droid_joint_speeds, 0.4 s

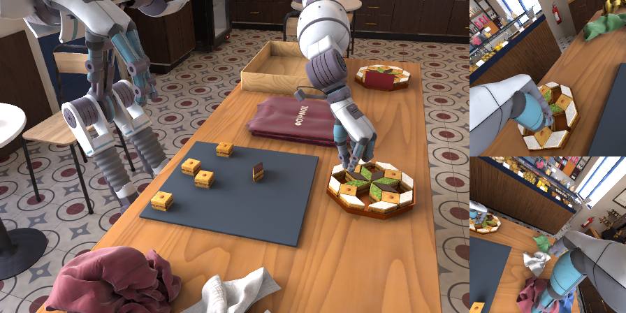R joints 25 109 11 127 -93 60 -134, 573 -391 406, 0 0 -100, 100 0 0, 119, tips 21 -14 152, 30 130 154, 6 130 155. L joints 111 35 -108 93 52 -49 65, 828 73 71, 0 0 -100, -98 21 0, 0, tips 20 -48 153, 25 -65 155, 9 -54 88. Torso joints 478. Base. Camera 1122 -764 652, -53 65 -54, 79 61 -5

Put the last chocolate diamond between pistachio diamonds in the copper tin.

[0.01, 0.00, 0.00, 0.00, 0.00, 0.00, 0.00, 0.00, 0.000, 0.000, 0.000, 0.000, 0.000, 0.000, 0.000, 0.000, 0.000, 0.00, 0.00, 0.02, 0.08, -0.07, -0.12, 0.16, 1.00, 0.001, 0.012, 0.001, -0.001, -0.017, 0.002, 0.000, 0.000, 0.000, 0.000, 0.000, 0.000, 0.000]
